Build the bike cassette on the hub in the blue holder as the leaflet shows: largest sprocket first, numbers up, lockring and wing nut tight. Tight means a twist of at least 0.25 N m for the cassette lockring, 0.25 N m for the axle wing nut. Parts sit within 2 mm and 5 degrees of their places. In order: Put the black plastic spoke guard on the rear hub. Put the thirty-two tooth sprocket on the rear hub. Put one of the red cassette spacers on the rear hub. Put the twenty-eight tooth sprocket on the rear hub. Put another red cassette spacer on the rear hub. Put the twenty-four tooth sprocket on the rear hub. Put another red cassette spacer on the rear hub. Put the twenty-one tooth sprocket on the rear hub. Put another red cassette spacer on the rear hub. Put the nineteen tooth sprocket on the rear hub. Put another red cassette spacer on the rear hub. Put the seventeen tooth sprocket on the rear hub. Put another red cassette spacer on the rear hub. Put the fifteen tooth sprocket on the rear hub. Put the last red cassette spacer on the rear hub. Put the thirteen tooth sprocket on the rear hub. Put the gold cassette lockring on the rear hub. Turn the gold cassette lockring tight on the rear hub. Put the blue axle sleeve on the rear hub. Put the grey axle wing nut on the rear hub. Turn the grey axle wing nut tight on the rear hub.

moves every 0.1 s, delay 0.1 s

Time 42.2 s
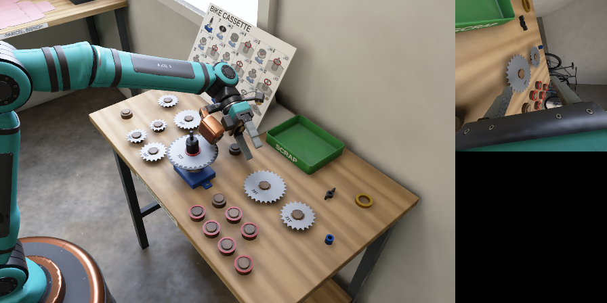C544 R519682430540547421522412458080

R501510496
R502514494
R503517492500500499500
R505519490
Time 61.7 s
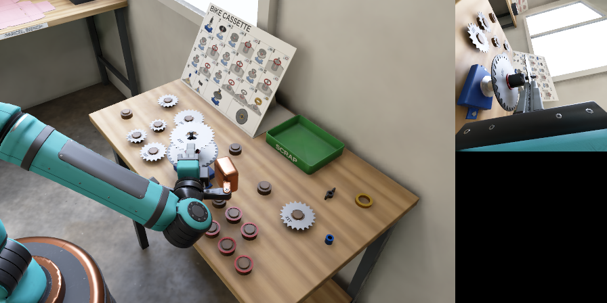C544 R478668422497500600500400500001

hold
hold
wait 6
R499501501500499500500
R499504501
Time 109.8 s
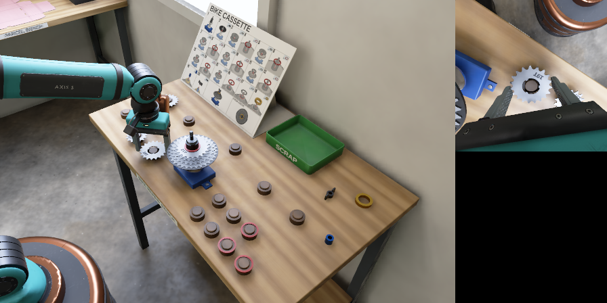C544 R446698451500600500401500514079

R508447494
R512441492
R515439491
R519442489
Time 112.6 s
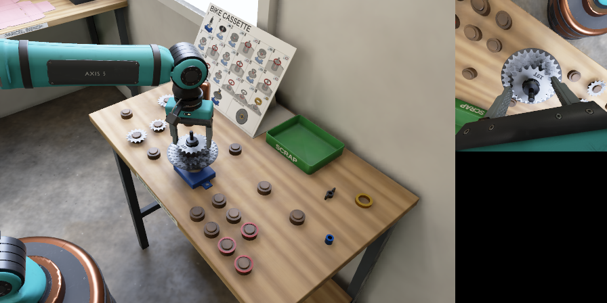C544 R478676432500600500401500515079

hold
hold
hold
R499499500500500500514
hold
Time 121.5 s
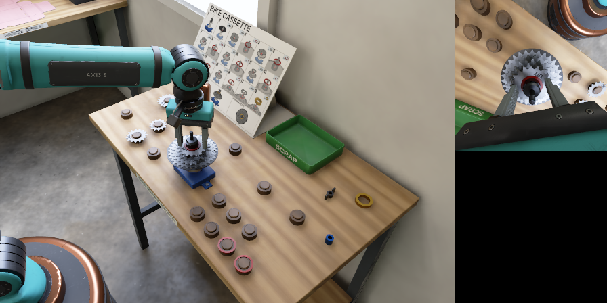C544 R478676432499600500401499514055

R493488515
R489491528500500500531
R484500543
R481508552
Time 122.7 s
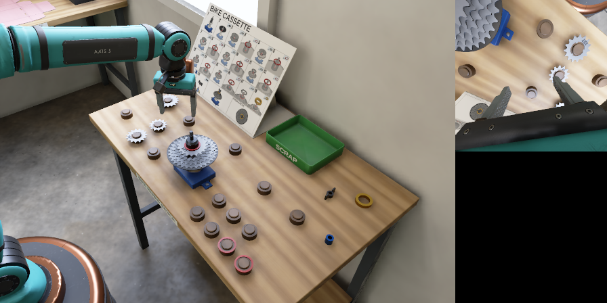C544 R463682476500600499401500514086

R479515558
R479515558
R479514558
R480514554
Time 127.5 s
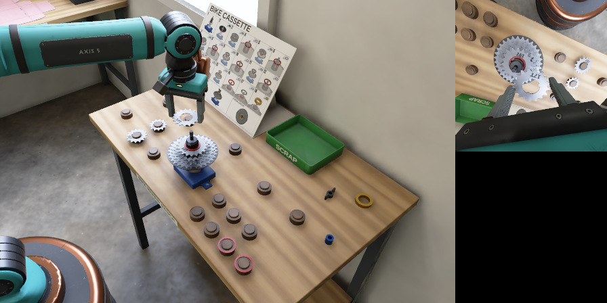C544 R475662441499600501405499531071

R505523484
R501523494
R500515498
hold
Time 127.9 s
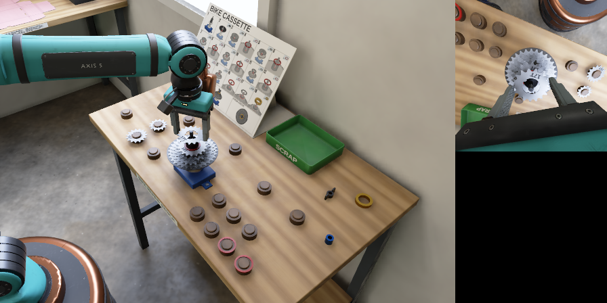C544 R478669432500600500406500533071

R499501500
hold
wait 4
R499500500
R499502500500501500500
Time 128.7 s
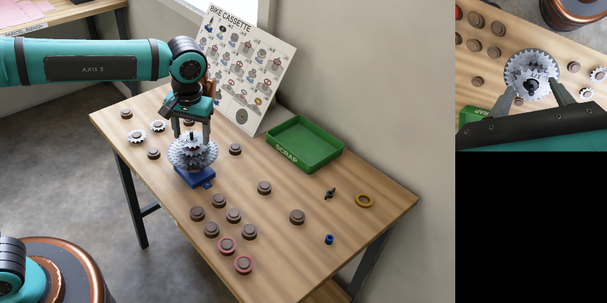C544 R478671432500600500406500533071

R499506500
R499510500
R499511500
R498510500
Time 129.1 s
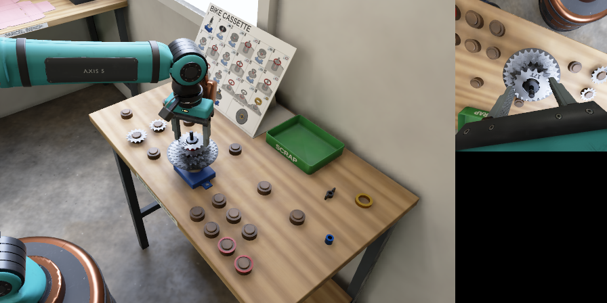C544 R478673432500600500406500534071

hold
hold
R499499500
hold
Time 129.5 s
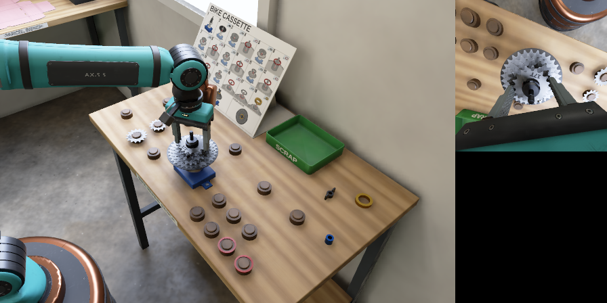C544 R478676432500600500406500534071

hold
R499499500500500500513
hold
hold
hold
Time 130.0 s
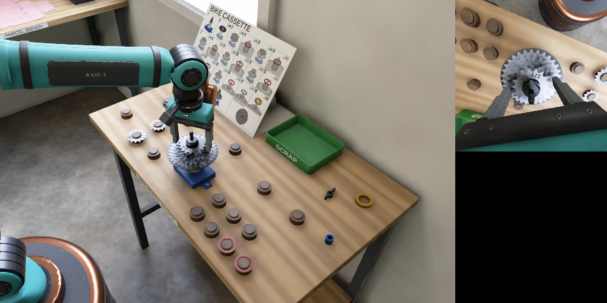C544 R478676432500600500406500534084

R499496499
R500490497
R503485489500499500500
R508483476500498500500
R513489461500497500472
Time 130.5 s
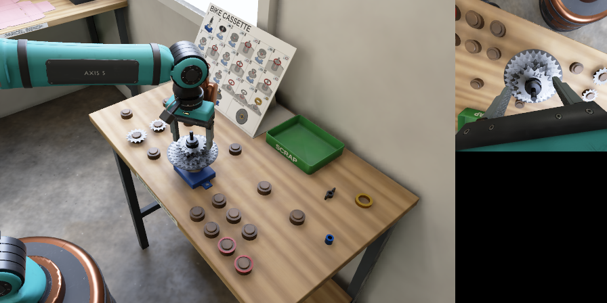C544 R479673430500600500406500533084

R517498449500496500500
R519508443500496500500
R520516442500495500500
R520521443499495500500
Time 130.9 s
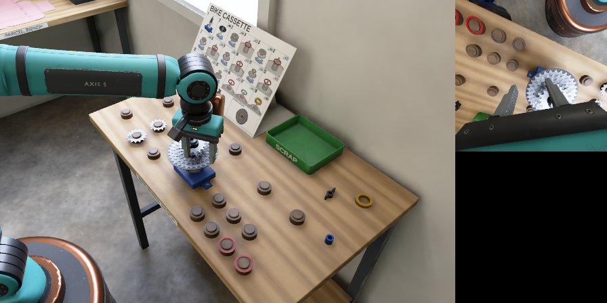C544 R485673413500600501404499529056

R520524443499495499500
R520526443499496499500
R520526443499496499500
R520526443499495500500
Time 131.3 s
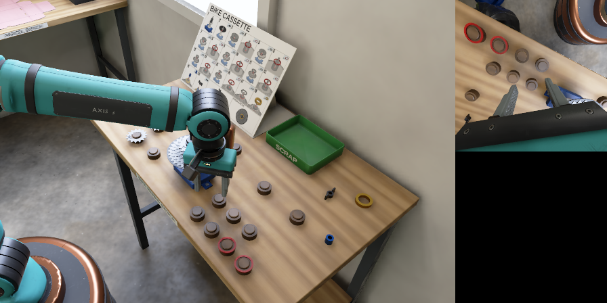C544 R492682393500600501403500524056

R519525444499495500500
R517522451500496500500
R513516462499497499500
R508510476
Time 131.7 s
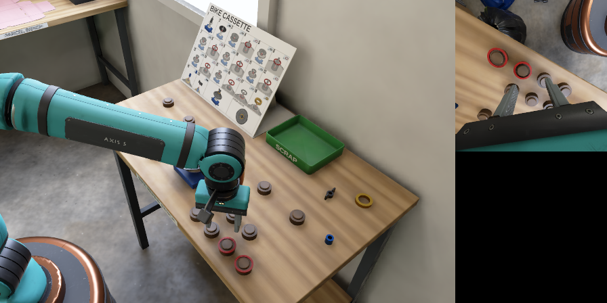C544 R499691374499600501402499518056

R503504488
R500501496500500500500
hold
hold
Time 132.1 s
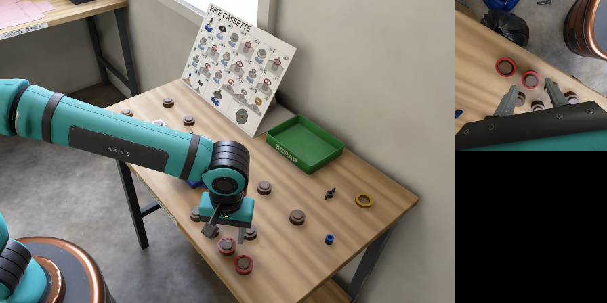C544 R500693370500600500401500517056

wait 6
R498498500
hold
hold
R499502500
R499506500
R499512500
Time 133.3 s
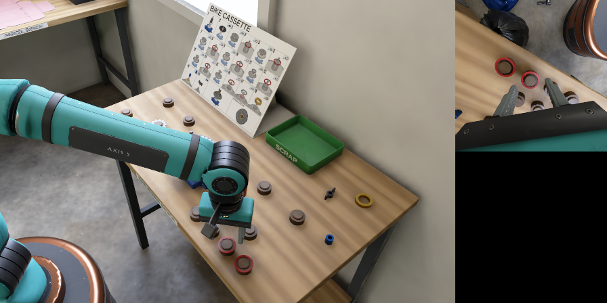C544 R500693370500600500401500517056

R499515500
R499514500
R499511500
hold
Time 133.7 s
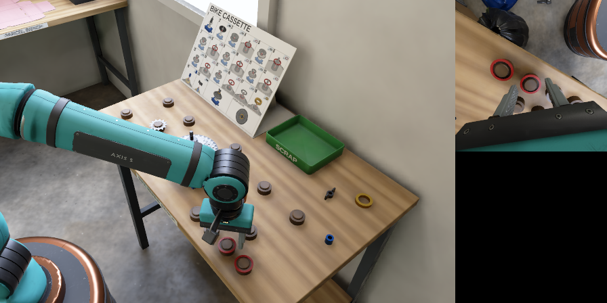C544 R500699370500600500401500517056

R499501500
hold
R499499500499499500460
R499499500499499500460
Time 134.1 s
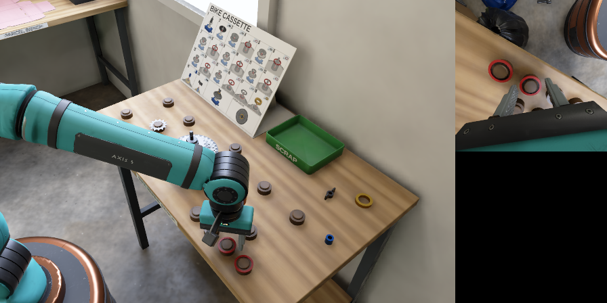C544 R500700370500600500401500517052

R499499500500500500460
R499499500500500500490
R499496499500500500490
R499491500500500500490
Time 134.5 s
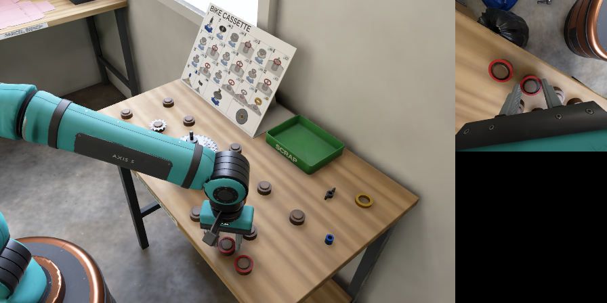C544 R500700370500600500401500517042

R498483502
R496474506
R493467515
R489464527
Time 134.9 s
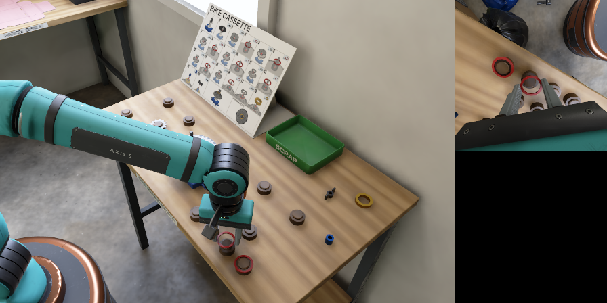C544 R500694371500600500401500517042

R484465538
R481466546
R480466549
R480466550
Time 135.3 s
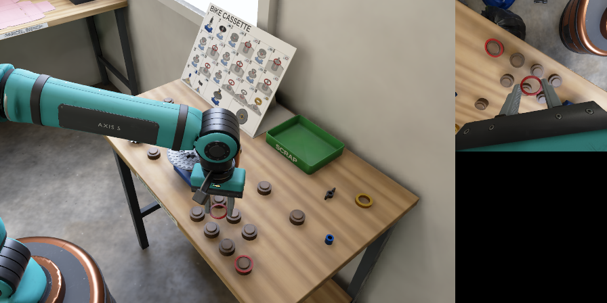C544 R495682384500600499401500517042

R480466551
R480466551
R479467551
R479468551
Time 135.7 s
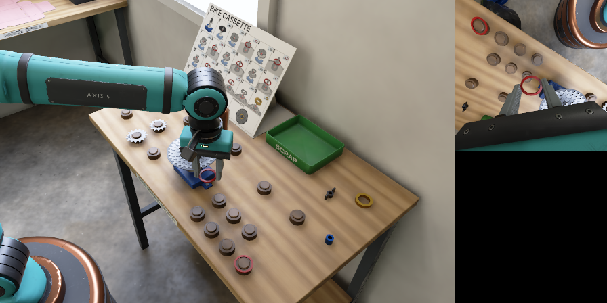C544 R489671402500600499401500517042

R479473552
R479480554
R480490552
R482501547
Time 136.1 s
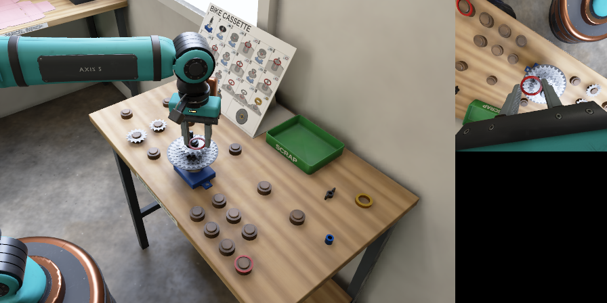C544 R482662421500600499401500517042

R486513534
R491524520
R495527509
R498523503
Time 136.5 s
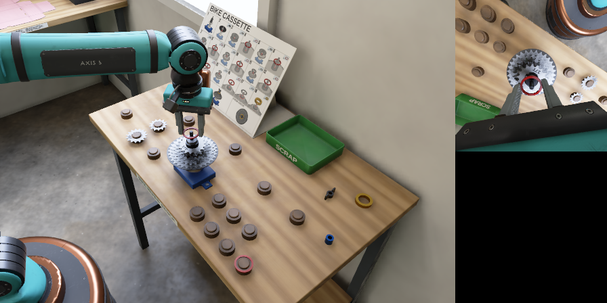C544 R478667432500600500401500517042

R499514501
R499506500
hold
hold
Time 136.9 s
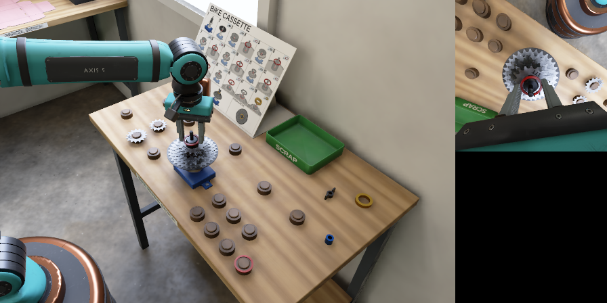C544 R478672433499600500401499517042

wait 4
R499499499500500499500
hold
R499500499
R500501500
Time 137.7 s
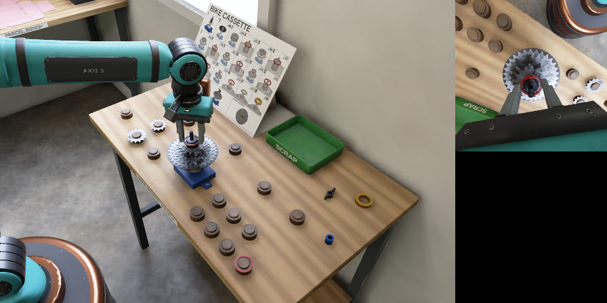C544 R478673432500600500401500517042

R500502500
R499502500
hold
hold
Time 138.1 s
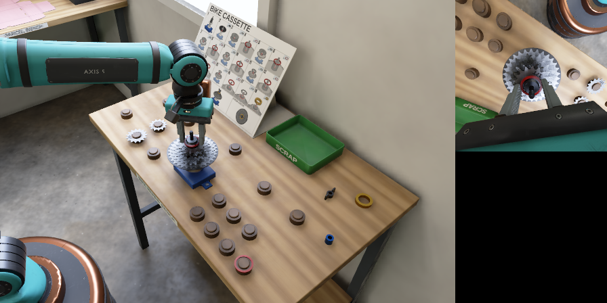C544 R478674432500600500401500517042

R499499500
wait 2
R499500500
R499501500
R499503500
R499503500
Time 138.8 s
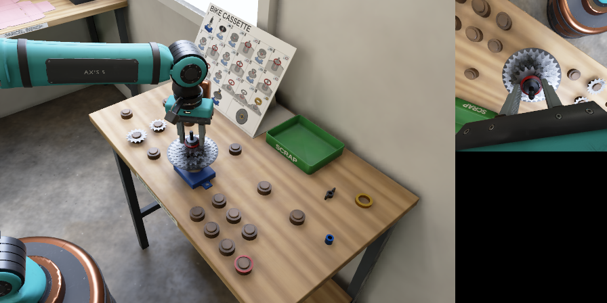C544 R478674432500600500401500517042

hold
hold
hold
R499498499500500500513
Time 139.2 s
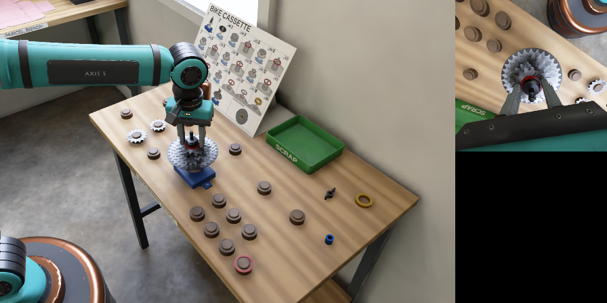C544 R478675432500600500401500517042

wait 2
R498499500
R498498500
R497493501
R495485503
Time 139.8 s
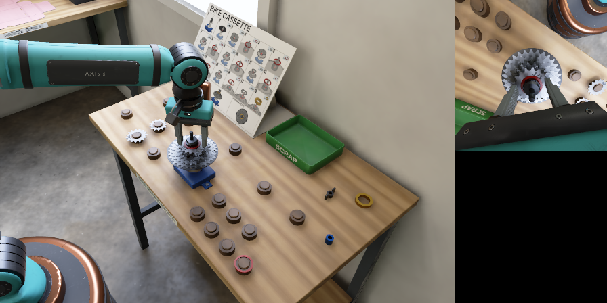C544 R478675432500600500401500517055

R485477510
R475473518500500500524
R464479527
R457489531
